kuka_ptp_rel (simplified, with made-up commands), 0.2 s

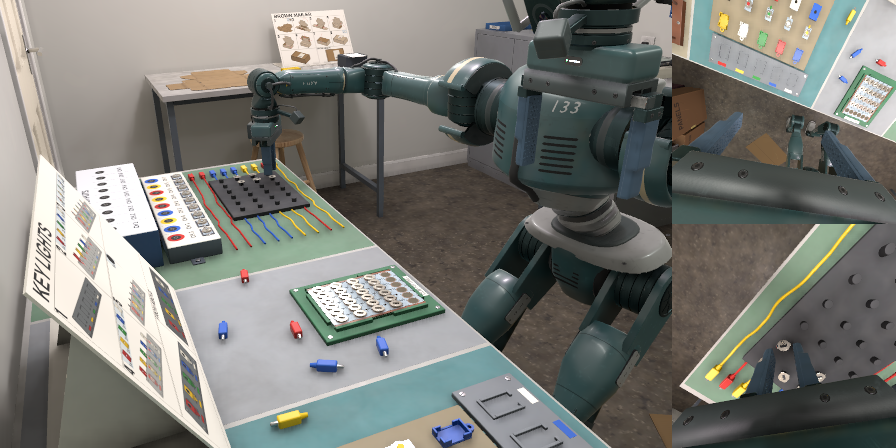R joints 86 91 -82 86 -91 95 -144, 361 -587 42, -1 -1 -100, 66 75 -1, 26. L joints 145 44 -122 75 -56 108 -154, 456 323 307, 0 0 -100, 0 -100 0, 110. Torso joints 250. Base. Camera 950 663 501, -48 -77 -41, -84 54 -3

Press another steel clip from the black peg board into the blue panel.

R: PTP_REL {A1 -0.22, A2 -0.06, A3 -0.17, A4 -0.06, A5 0.02, A6 -0.38, A7 0.00}
